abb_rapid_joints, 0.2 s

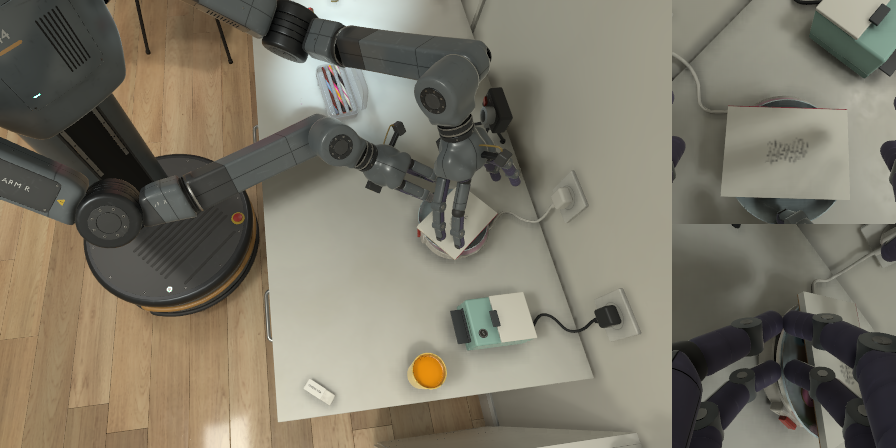R joints 47 -13 -70 63 4 -49 80, 736 356 828, 67 46 -58, 72 -20 67, 0, tips 22 -9 175, 22 8 175, -22 9 176, -22 -12 176. L joints 43 31 -12 75 -144 80 -94, 847 332 905, 56 -6 -82, -11 -99 0, 151, tips 22 92 173, 22 -92 173, -22 -92 173, -22 92 173. Torso joints 562. Camera 849 -149 1664, -24 33 -91, 79 61 1
T_ROB_R: MoveAbsJ [46.5,-13.3,-69.7,62.5,3.8,-48.5,79.6], vmax, fine, tool0;
T_ROB_R: g_MoveTo 0.0;
T_ROB_R: Set_thumb [22.1,-8.9,175.4];
T_ROB_R: Set_index [22.1,8.4,175.1];
T_ROB_R: Set_middle [-22.1,8.6,175.9];
T_ROB_R: Set_ring [-22.1,-11.8,175.7];
T_ROB_L: MoveAbsJ [43.5,31.0,-11.6,74.5,-144.0,79.7,-94.2], vmax, fine, tool0;
T_ROB_L: g_MoveTo 151.3;
T_ROB_L: Set_thumb [22.1,92.4,173.3];
T_ROB_L: Set_index [22.1,-92.4,173.5];
T_ROB_L: Set_middle [-22.1,-92.2,172.9];
T_ROB_L: Set_ring [-22.1,92.3,172.8];
Set_torso [562.0];

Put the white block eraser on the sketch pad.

T_ROB_R: MoveAbsJ [46.2,-12.9,-69.7,63.9,3.6,-49.3,79.6], vmax, fine, tool0;
T_ROB_R: g_MoveTo 11.2;
T_ROB_R: Set_thumb [22.1,-15.9,175.4];
T_ROB_R: Set_index [22.1,16.4,176.1];
T_ROB_R: Set_middle [-22.1,16.6,175.9];
T_ROB_R: Set_ring [-22.1,-15.8,175.8];
T_ROB_L: MoveAbsJ [42.2,33.6,-9.3,79.4,-143.3,83.7,-92.0], vmax, fine, tool0;
T_ROB_L: Set_thumb [22.1,92.6,173.9];
T_ROB_L: Set_index [22.1,-92.9,173.5];
T_ROB_L: Set_middle [-22.1,-92.3,172.8];
T_ROB_L: Set_ring [-22.1,93.1,172.6];
